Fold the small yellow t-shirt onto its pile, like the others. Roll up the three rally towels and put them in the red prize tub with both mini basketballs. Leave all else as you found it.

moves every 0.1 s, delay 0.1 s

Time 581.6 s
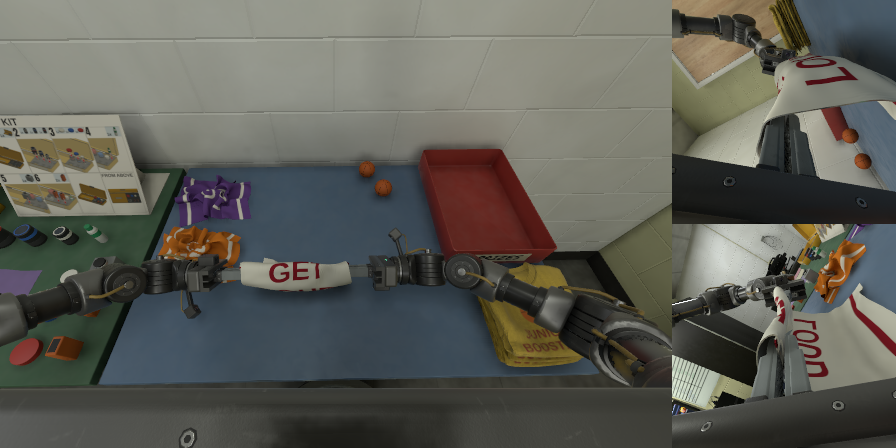C555 R498648323400500498499587550004e610622281 L452648322600500502499587549003e359600273 E500554

R501502499435499498500 L499502498436500499500
R501505497436500498500 L499505496436500498500
R501507495437500498500 L499507495436500498500
R501508494435500498500e493510489 L499508495435500498500e504509493
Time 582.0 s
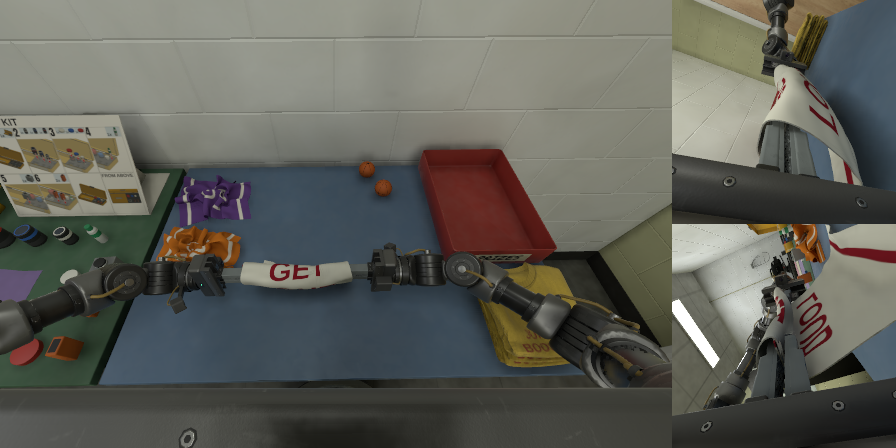C555 R498649322400500498501594465004e607626277 L452649321600500502501594465003e360604269 E500554

R502512490451500495500 L499512490451499503500
R502518483474501490500 L500518483474499509500
R502522478493500486500 L500522478492500514500
R502524475499500484500 L500523475498500515500
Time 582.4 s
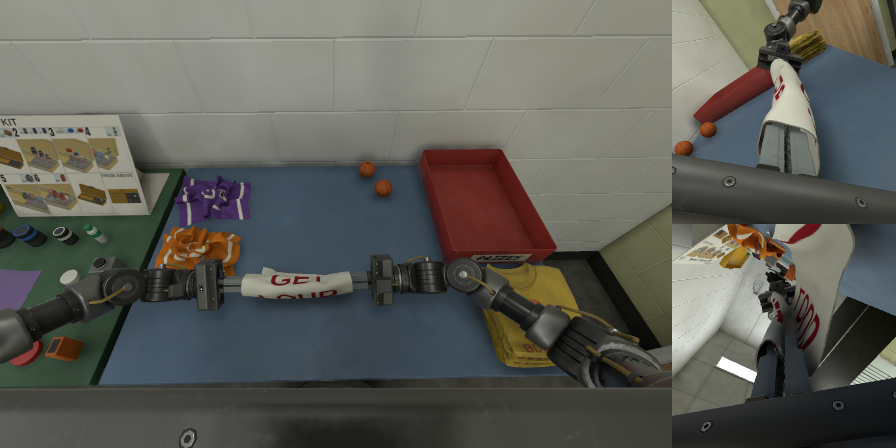C555 R498655316401510498509569429004e608628272 L452655315599510502495569428003e359604266 E500554

R501523478501500482500 L499523477500500518500
R501523481502500477500 L499524481501500523500
R501523485502499474500 L499523485501501526500
R502523486502498473500 L500523486501501528500
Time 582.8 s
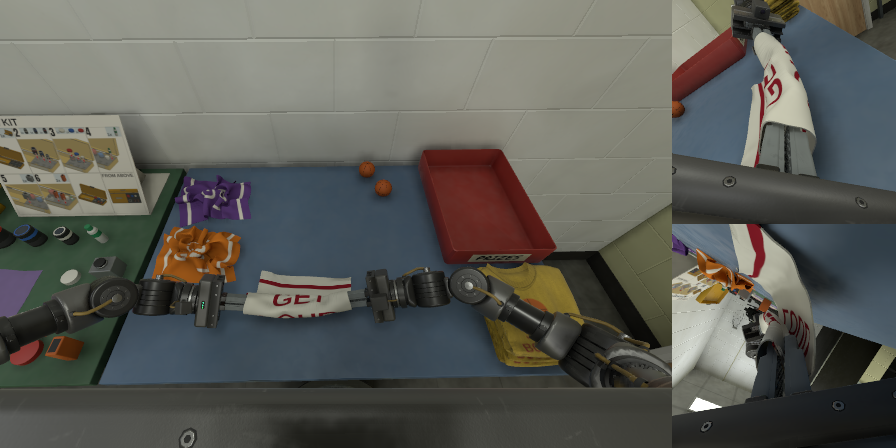C554 R498665309407538498528565430004e610627272 L452664308593537503476566429003e355600264 E500554

R501522488505497471500 L499522489504503529500
R501522491509494469500 L499522491507507532500
R502516496509493475500 L498517495507507526500
R502508499505496486500 L497509498504504515500
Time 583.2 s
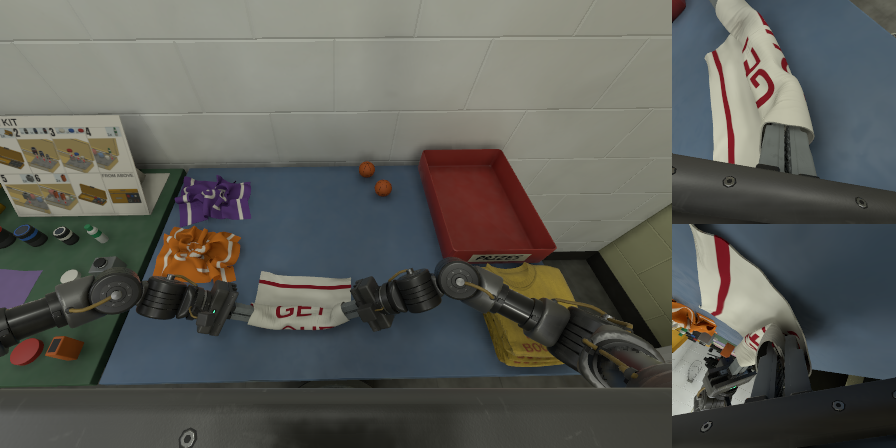C554 R498672305427569498555556438004e605625281 L453672304573569501448556436003e357600268 E500554

R502503500
L498500499
hold
R503500500
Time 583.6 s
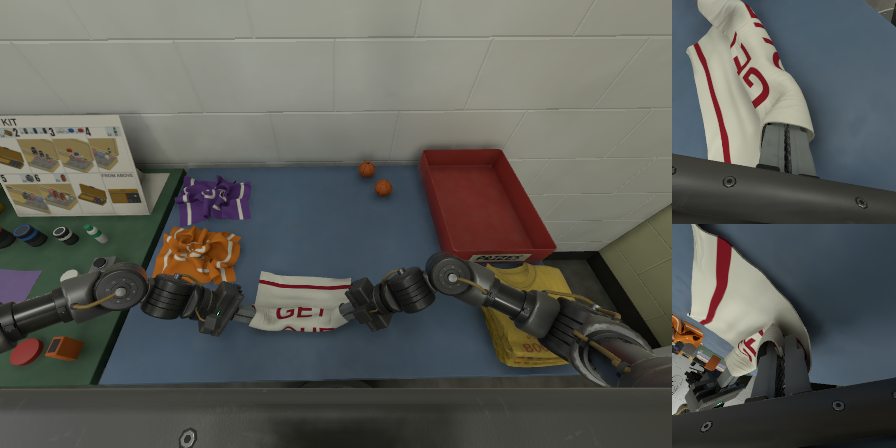C554 R498673305430571498557555439004e604625282 L452673304570571501445555437003e357600269 E500554

R503500500500499499510 L497501501501500501510
R502500500500499499503 L497501500501500501504
R502501500500500499505 L497501500500500501506
hold
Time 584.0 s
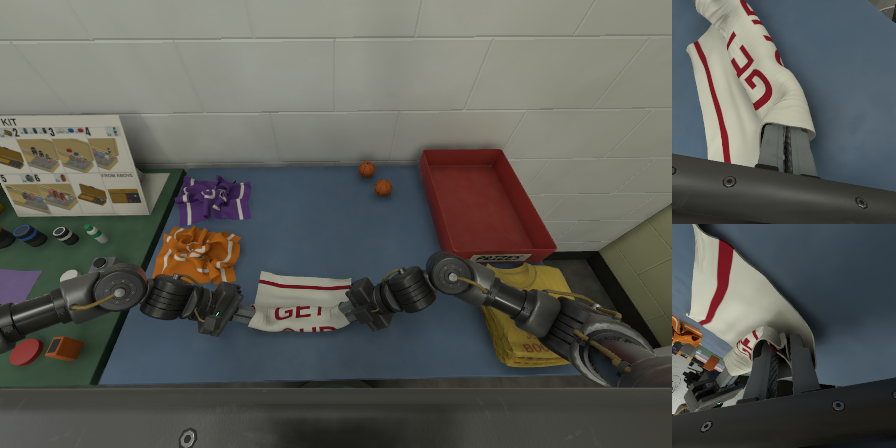C555 R499673305430572498558555440009e604625282 L452673304570572502445555437006e357599269 E500554

hold
hold
R500500500500500500497
hold
hold
